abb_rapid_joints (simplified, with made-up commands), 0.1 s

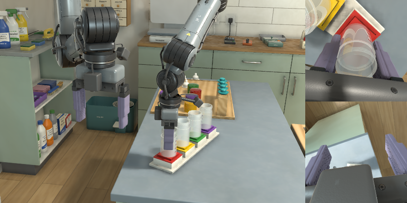R joints 1 1 30 114 0 -115 40, 369 -436 282, 0 0 -100, -94 -35 0, 94. L joints 58 -14 -119 60 -58 -18 23, 320 -105 83, 0 0 -100, 59 -81 0, 51. Torso joints 719. Base. Camera 931 -965 605, -58 74 -35, 78 63 2
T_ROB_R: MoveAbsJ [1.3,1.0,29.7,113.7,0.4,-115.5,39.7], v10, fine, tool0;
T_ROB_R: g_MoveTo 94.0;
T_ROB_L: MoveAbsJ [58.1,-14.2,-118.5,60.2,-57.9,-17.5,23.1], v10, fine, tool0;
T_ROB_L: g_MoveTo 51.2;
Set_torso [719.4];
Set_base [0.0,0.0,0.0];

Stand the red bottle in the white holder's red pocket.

T_ROB_L: MoveAbsJ [58.0,-14.2,-118.6,60.1,-57.8,-17.5,23.0], v10, fine, tool0;
T_ROB_L: g_MoveTo 68.2;
Set_base [-0.2,0.1,0.0];
